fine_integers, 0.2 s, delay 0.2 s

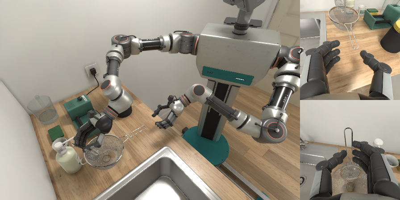R 807 -420 201, 88 -25 -39, -23 -97 9, 12, tips 0 -16 144, 23 14 146, 0 13 146, -23 12 146. L 502 -246 114, 66 -60 -46, -67 -74 0, 50, tips 0 35 145, 23 -33 147, 0 -33 147, -23 -33 147. Base. Camera 996 -1 769, -63 -36 -68, -45 89 -5
80740,-41962,20117,24556,-2228,15998,1163,0,-1635,14422,2303,1380,14624,0,1298,14590,-2303,1204,14639,50177,-24577,11422,22379,-8682,13692,5011,0,3491,14483,2303,-3289,14667,0,-3290,14667,-2303,-3292,14667,0,0,0

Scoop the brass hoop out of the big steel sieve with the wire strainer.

80936,-42021,18843,24550,-1773,16575,0,0,465,13422,2303,80,14024,0,-102,13989,-2303,-396,13939,50708,-27876,9039,22535,-8704,13553,5030,0,3513,14494,2303,-3319,14671,0,-3319,14671,-2303,-3319,14671,-5,-18,-2
